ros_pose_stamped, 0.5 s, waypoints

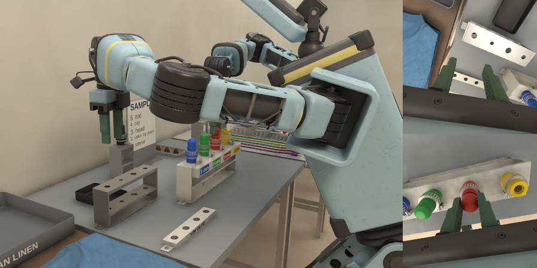R 407 -89 187, -1 0 -100, -15 -99 0, 26. L 557 307 246, 0 0 -100, 1 -100 0, 44. Base. Camera 42 1107 501, 32 -91 -26, -94 -33 2
right_pose: {position: {x: 0.4075, y: -0.0890, z: 0.1868}, orientation: {x: -0.997, y: 0.077, z: 0.003, w: 0.001}}
right_gripper: {position: 0.0258}
left_pose: {position: {x: 0.5565, y: 0.3072, z: 0.2463}, orientation: {x: -1.000, y: -0.005, z: 0.001, w: 0.001}}
left_gripper: {position: 0.0442}
base: {forward: 0.0000, left: 0.0000, turn_left: 0.000}

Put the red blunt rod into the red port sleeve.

right_pose: {position: {x: 0.4074, y: -0.0890, z: 0.1845}, orientation: {x: -0.997, y: 0.077, z: 0.003, w: 0.000}}
right_gripper: {position: 0.0368}
left_pose: {position: {x: 0.5565, y: 0.3070, z: 0.2463}, orientation: {x: -1.000, y: -0.005, z: 0.001, w: 0.001}}
base: {forward: -0.0001, left: -0.0001, turn_left: 0.000}
